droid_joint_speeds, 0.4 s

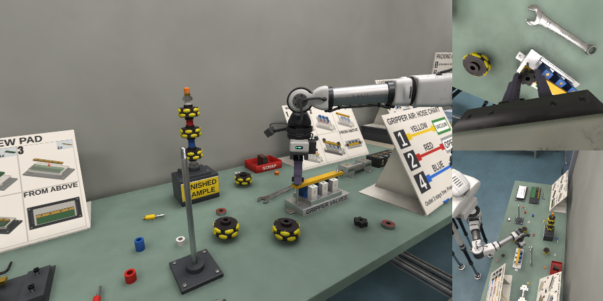R joints 58 96 -90 117 -85 87 -3, 676 3 955, 0 0 -100, 88 -48 0, 30. Torso joints 677. Base. Camera 82 354 1238, 93 -22 -28, -25 -97 -5

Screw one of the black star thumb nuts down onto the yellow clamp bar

[-0.01, 0.02, -0.03, -0.01, 0.02, -0.03, 2.04, 0.99, 0.007, 0.000, 0.000, 0.000]
